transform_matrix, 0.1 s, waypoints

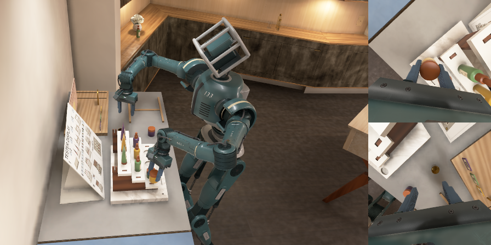R 420 -257 149, 0 0 -100, 77 -64 0, 62. L 432 212 113, 24 10 -96, 39 -92 0, 41. Base. Camera 860 1216 1188, -39 -72 -58, -91 41 10
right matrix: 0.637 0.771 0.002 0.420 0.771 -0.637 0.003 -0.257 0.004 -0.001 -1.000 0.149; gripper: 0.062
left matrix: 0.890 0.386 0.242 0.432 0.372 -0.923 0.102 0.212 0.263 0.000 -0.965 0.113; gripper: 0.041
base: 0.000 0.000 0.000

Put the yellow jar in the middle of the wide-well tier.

right matrix: 0.645 0.764 0.004 0.419 0.764 -0.645 0.000 -0.257 0.003 0.003 -1.000 0.149
left matrix: 0.935 0.237 0.262 0.425 0.227 -0.972 0.067 0.186 0.271 -0.003 -0.963 0.123; gripper: 0.031
